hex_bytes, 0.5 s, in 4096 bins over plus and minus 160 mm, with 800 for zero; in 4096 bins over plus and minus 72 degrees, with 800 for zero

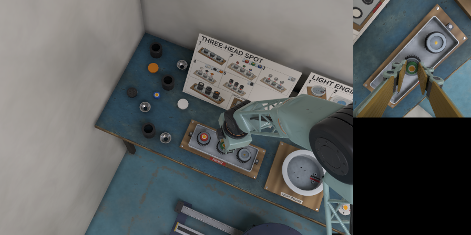R 209 1328 342, 0 100 0, 21 0 -98, 30. Base. Camera 1412, 1 95 32, 100 -1 0

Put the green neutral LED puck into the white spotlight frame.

7FC7FE826800800800FF4800800800
